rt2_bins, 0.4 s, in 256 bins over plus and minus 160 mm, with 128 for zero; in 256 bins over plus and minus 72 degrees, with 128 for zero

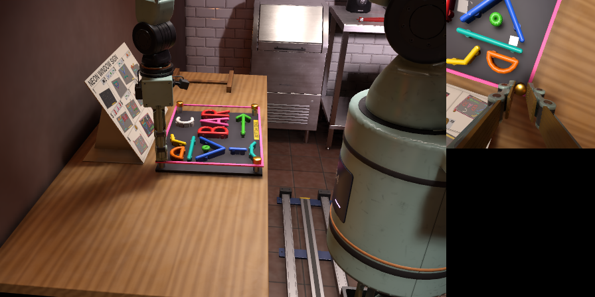R 593 -325 69, 0 0 -100, -22 98 0, 25. Base. Camera 330 779 694, 6 -87 -48, -100 -8 2

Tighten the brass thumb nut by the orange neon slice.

0 129 128 128 128 127 83 204 128 128 128
